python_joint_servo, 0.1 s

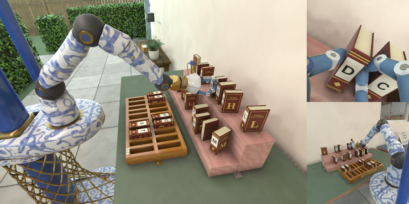R joints 25 45 23 100 -15 -38 84, 778 -42 1076, 97 9 -21, 9 -100 0, 18, tips 0 -25 146, 7 11 142, -7 11 142. Torso joints 579. Base. Camera 430 -666 1430, 8 83 -55, 99 -14 -7
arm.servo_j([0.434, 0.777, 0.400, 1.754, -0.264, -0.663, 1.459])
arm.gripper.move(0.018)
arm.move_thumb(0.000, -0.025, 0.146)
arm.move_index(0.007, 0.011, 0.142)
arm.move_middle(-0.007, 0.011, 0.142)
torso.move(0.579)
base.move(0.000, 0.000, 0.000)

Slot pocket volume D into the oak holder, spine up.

arm.gripper.move(0.003)
arm.move_thumb(0.000, -0.002, 0.134)
arm.move_index(0.008, -0.007, 0.137)
arm.move_middle(-0.008, -0.006, 0.137)
